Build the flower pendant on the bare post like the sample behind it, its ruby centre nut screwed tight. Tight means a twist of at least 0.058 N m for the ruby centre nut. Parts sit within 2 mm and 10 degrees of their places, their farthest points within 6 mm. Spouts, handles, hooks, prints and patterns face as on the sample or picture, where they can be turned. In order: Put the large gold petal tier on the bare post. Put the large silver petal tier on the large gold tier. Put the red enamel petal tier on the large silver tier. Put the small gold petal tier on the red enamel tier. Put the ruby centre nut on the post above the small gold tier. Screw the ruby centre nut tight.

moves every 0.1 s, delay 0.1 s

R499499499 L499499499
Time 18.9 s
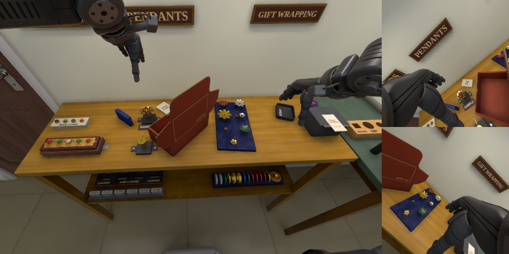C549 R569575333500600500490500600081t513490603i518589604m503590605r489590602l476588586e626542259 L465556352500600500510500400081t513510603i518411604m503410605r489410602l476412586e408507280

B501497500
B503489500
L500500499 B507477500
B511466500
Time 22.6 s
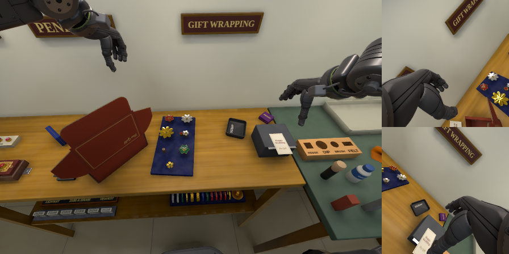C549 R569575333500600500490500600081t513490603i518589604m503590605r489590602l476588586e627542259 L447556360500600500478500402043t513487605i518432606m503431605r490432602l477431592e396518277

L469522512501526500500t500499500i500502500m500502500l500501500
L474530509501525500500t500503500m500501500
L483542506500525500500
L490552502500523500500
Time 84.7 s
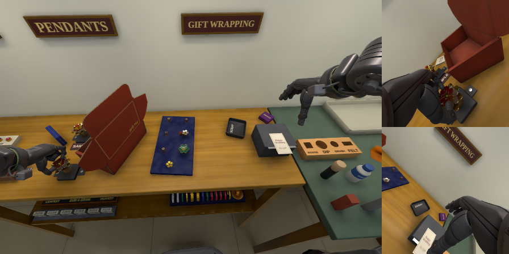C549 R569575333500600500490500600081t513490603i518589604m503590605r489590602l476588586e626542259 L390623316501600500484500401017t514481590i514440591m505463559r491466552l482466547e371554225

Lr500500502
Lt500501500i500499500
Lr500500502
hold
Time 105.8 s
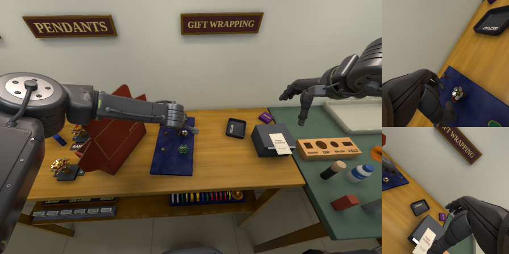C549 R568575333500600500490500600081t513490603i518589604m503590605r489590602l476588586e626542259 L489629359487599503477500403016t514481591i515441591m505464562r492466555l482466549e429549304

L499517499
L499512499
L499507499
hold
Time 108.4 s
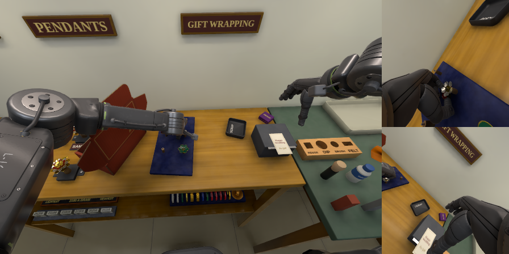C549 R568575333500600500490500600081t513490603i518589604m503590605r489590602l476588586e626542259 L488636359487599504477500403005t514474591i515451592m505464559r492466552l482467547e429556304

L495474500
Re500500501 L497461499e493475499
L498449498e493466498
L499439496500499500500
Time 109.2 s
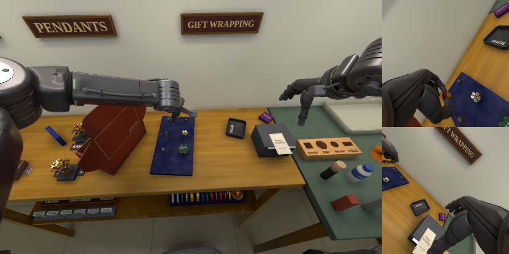C549 R568575333500600500490500600081t513490603i518589604m503590605r489590602l476588586e626543259 L487606358487599504479501402005t514474591i516451592m505464558r492465551l482466546e423540302

L496424488500497500500e493458486
L492425487500497500500e492461484
L486428484500497501500e487462480
L475435481499497500500e481460473
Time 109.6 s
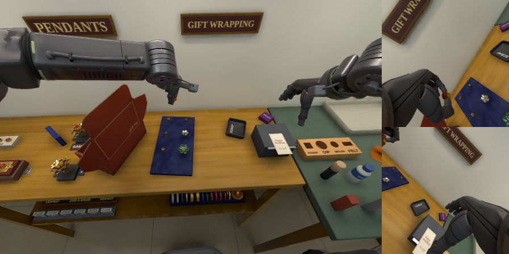C549 R568575333500600500490500600081t513490603i518589604m503590605r489590602l476588586e626542259 L485582354487599503482501402005t514474591i516451592m505464558r492465551l482466546e420526297

L463444478499497500500e472465468
L450458475499496500500e463470461
L440471472500496500500e456479456
L433485471500496500500e451491454
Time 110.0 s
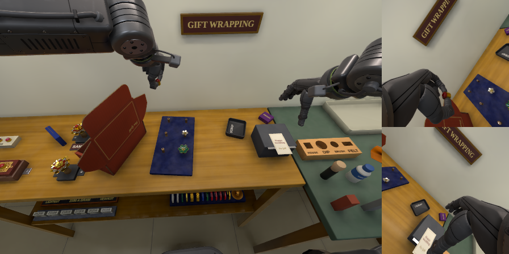C549 R568575333500600500490500600081t513490603i518589604m503590605r489590602l476588586e626542259 L474565348487599502485500401005t514474591i516451592m505464558r492465551l482466546e411514287

L430493471500496500500e448503454
L429498471499496500500e447514453
L428500471499496501500e450521452
L428502471499496500500e453527449
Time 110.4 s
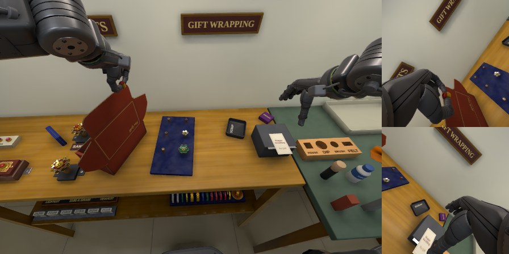C549 R569575333500600500490500600081t513490603i518589604m503590605r489590602l476588586e626543259 L452562339487599502489501401005t514474591i516451592m505464558r492465551l482466546e395513272

L429504471499496500500e457531448
L430510472499496500500
L431518473499496501500
L435529475499496501500
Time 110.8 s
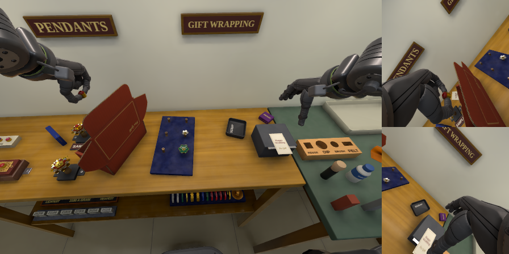C549 R569575333500600500490500600081t513490603i518589604m503590605r489590602l476588586e627543259 L430564330487599502493501400005t514474591i516451592m505464558r492465551l482466546e381523255

L439539478499496501500
L446548481500496501500
L452555483500496501500
L457560485500496500500t502497499i500503499
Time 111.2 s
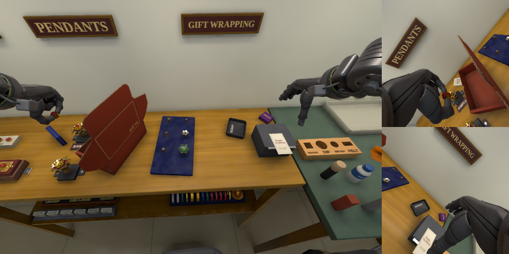C549 R569575333500600500490500600081t513490603i518589604m503590605r489590602l476588586e627542259 L411576323487599501498500400005t514474591i516451592m505464558r492465551l482466546e372538240

L460562486500497500500
L462563487500497500500
L464563488
L469560489500498501500
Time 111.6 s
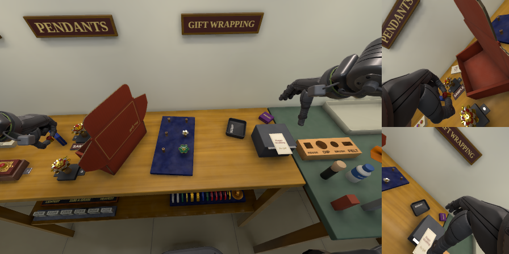C549 R569575333500600500490500600081t513490603i518589604m503590605r489590602l476588586e627542259 L398596319487599500501500400005t516475591i515451592m505464558r492465551l482466546e371550229

L475555490500498501500
L483545493
L490536495
L496525498
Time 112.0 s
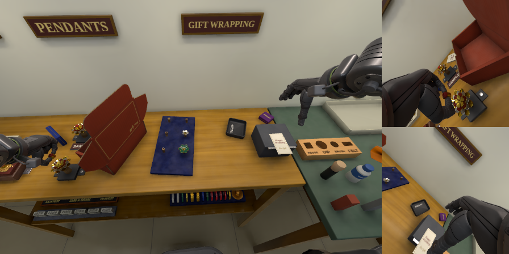C549 R569575333500600500490500600081t513490603i518589604m503590605r489590602l476588586e627542259 L390613317486599500503500400005t516475591i515451592m505464558r492465551l482466546e371554224

L498518498
L500510499t499497499
hold
hold
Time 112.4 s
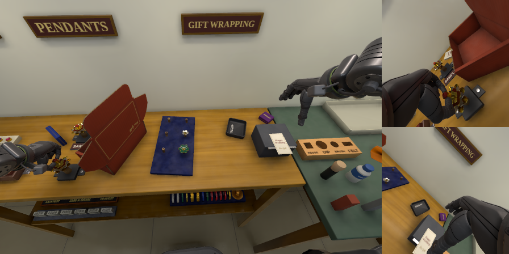C549 R569575333500600500490500600081t513490603i518589604m503590605r489590602l476588586e627542259 L389619317486599500503500400005t515475591i515451592m505464558r492465551l482466546e371554225

hold
hold
hold
hold
L501499499
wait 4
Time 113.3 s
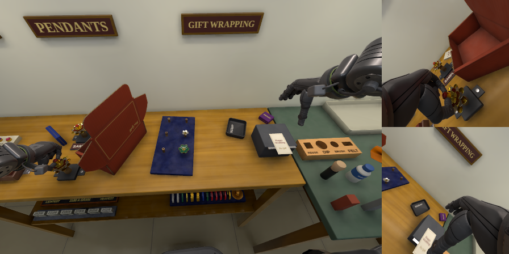C549 R569575333500600500490500600081t513490603i518589604m503590605r489590602l476588586e627542259 L389620317486599500503500400005t515474591i515451592m505464558r492465551l482466546e371554226

L500501499
L500503499
L500504499
L500505499
L500505499
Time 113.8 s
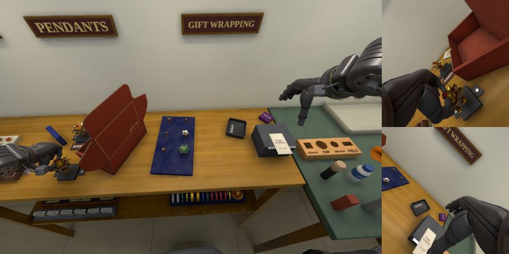C549 R569575333500600500490500600081t513490603i518589604m503590605r489590602l476588586e627542259 L389621316486599500503500400005t515474591i515451592m505464558r492465551l482466546e371554226

L500505499
hold
hold
hold
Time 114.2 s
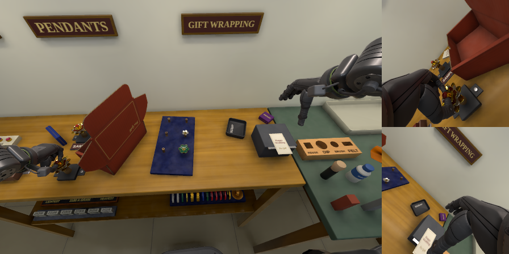C549 R569575333500600500490500600081t513490603i518589604m503590605r489590602l476588586e627542259 L389622316486599500503500400005t515474591i515451592m505464558r492465551l482466546e371554227

hold
L500499499500507500500t500495498i501506497
L501499499500515500500t501491496i502509495m500499498r500500499
L501499499500525500500t501489495i502511494m500500498r500500498l500499498
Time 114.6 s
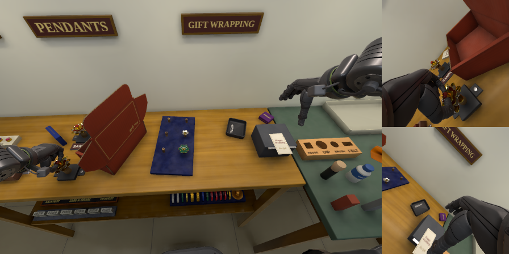C549 R569575333500600500490500600081t513490603i518589604m503590605r489590602l476588586e627542259 L389622316486599500502500400005t515474591i515451592m505464558r492465551l482466546e371554226

L501499499500531500500m500500497
L500498499500535500500i502511494r500500498
L500498499501537500500m500500498r500499498l500500498
L499499499501541500500m500499498
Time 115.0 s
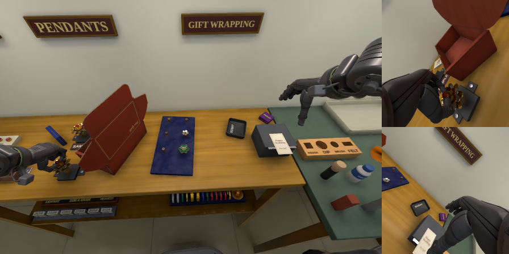C549 R569575333500600500490500600081t513490603i518589604m503590605r489590602l476588586e627542259 L390622317487599504467499406004t515473590i515451592m505463555r492465549l482465544e371554225

L499499499501544500500
L499499499500550500500
L499498499500556499500
L500498499500561499500
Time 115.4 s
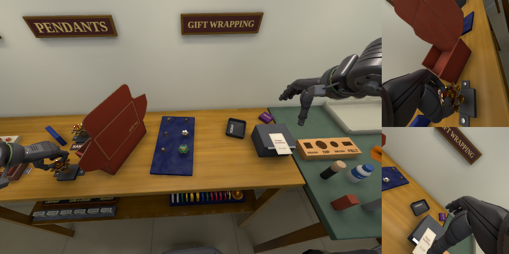C549 R569575333500600500490500600081t513490603i518589604m503590605r489590602l476588586e626542259 L389622317489599509426498433004t515472590i515450592m505462553r492464548l481465543e370553228

L500498500501562498500
L501498500501557498500
L501498500501548499500t500492496i503513492r500499499
L501498499500532499500
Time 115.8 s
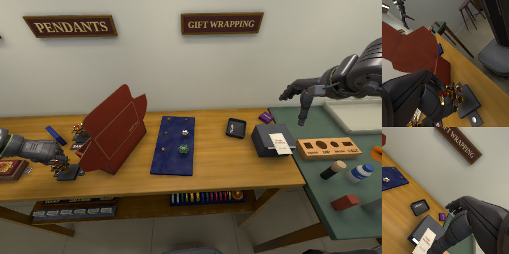C549 R569575333500600500490500600081t513490603i518589604m503590605r489590602l476588586e626542259 L390622317499599514400500491003t515472590i515450593m505462553r492464548l481465543e372550242

hold
hold
hold
hold
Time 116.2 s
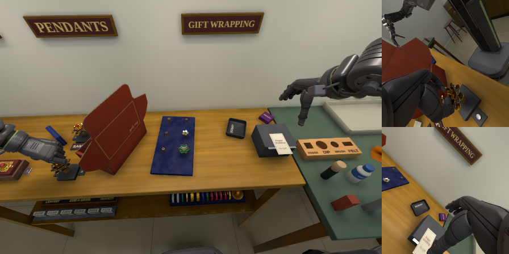C549 R569575333500600500490500600081t513490603i518589604m503590605r489590602l476588586e627542259 L391622317502599514401501512003t515472590i515450593m505462553r492464547l481465542e373550249

L500499499500500500500
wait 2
L500499499
Lt500493497i502511494
Lt500497499i501505498
L499498499499498501500t500501500i500499500
L499498499499495501500t500501500
L499498499499491501500t500502500i500498500
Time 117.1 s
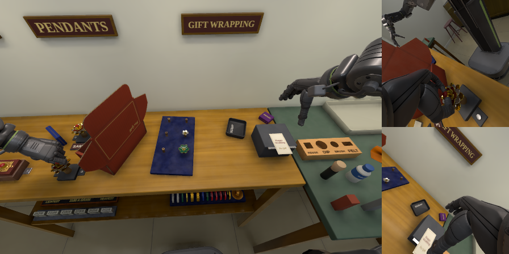C549 R569575333500600500490500600081t513490603i518589604m503590605r489590602l476588586e627542259 L391622317502599514401501512005t515474591i515449593m505462553r492464547l481465542e373550249

L499497499499482500500t500502499i500498499
L499495499498472500500t500504500i500496499
L499495499498459500500t500502500
L499496498497448499500
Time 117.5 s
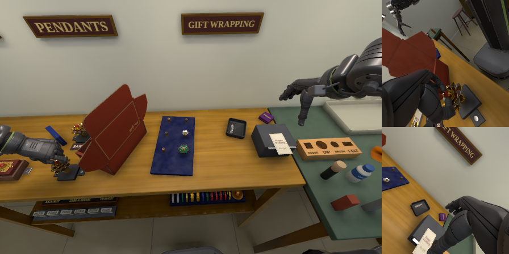C549 R569575333500600500490500600081t513490603i518589604m503590605r489590602l476588586e627542259 L390621317499599513400500490010t515476590i515446592m505462553r492464547l481465542e372550245

L499498498498441499500m500501504r500500502l501502502
L500498498498439498500t499500500m500500505r500502505l501501504
L501498499499443498500m500500505r500503505
L502498500500449497500m500500505r500501504l500500503
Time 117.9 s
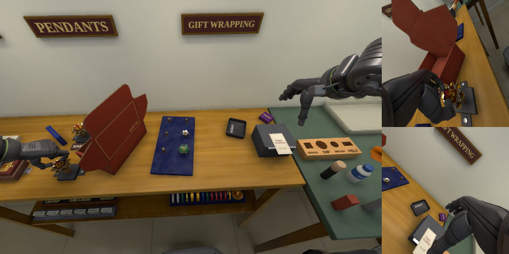C549 R569575333500600500490500600081t513490603i518589604m503590605r489590602l476588586e627542259 L389621317493600506426499433010t515477590i515444592m505463557r492465550l482467545e371552232

L502498500500454497500m500500504r500500503l500500503
L501498500500458497500m500501504r500500503
L500499499500460498500
L500499499500461498500m500500501l500500501
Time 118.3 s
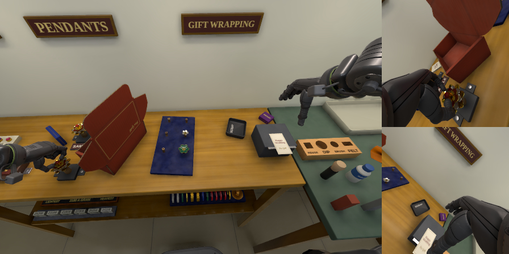C549 R569575333500600500490500600081t513490603i518589604m503590605r489590602l476588586e627542259 L390621317493600502468499405010t514477590i515444592m505463562r492466554l482467548e371553225

L500499499501459498500r500500501l500500501
L500499499501457498500
L500499498501452498500
L500499498501446498500
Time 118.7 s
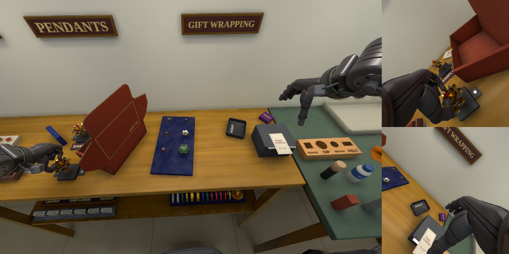C549 R569575333500600500490500600081t513490603i518589604m503590605r489590602l476588586e627542259 L390621316496600499512499401010t514477590i515444592m505463562r492466555l482467549e371553225

L500499499502441498500
L500500499502437498500e502494547
L500501500503442499500
Re499498500 L501502500502450499500e507487549
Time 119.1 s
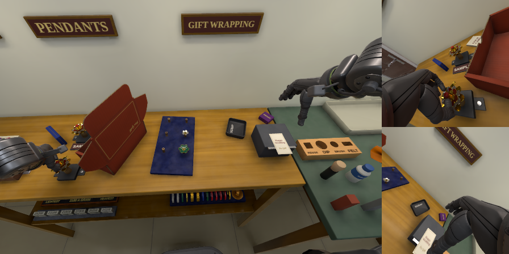C549 R569575333500600500490500600081t513490603i518589604m503590605r489590602l476588586e627543259 L390622316500600498569499428010t514477590i515444592m505463562r492466555l482467549e371553234

L500502499501466500500e507486537
L499501499500481501500
L498500498500492501500
L499500498
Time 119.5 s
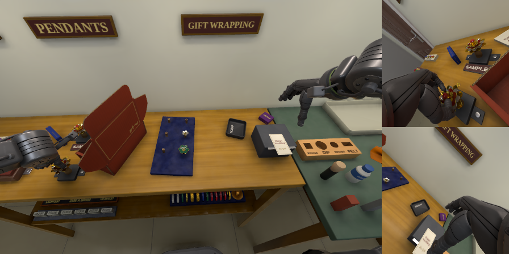C549 R569576333500600500490500600081t513490603i518589604m503590605r489590602l476588586e627542259 L390623316500600500591500458010t514477590i515444592m505463562r492466555l482467549e372549246

hold
hold
L501499500500501500500t500496500i500505500
L501499499500502500500t500495500
L500499499500504500500i500505500
